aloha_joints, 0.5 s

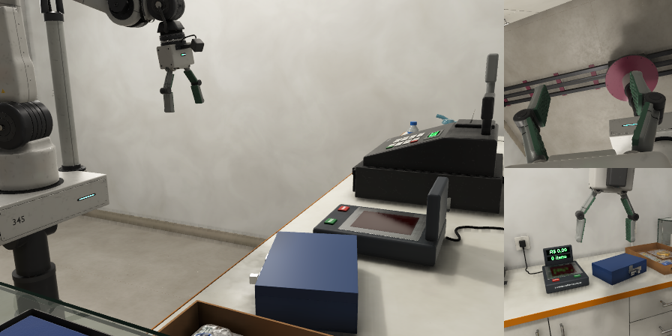R joints -15 -3 112 5 84 22, 495 148 308, 8 11 -99, -12 -99 -11, 100. Torso joints 406. Camera 1213 -832 415, -46 86 -23, 88 47 -3
[-0.267, -0.046, 1.951, 0.082, 1.469, 0.384, 0.79, 0.406]

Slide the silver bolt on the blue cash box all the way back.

[0.060, 0.093, 2.189, 0.269, 1.328, 0.249, 0.62, 0.406]
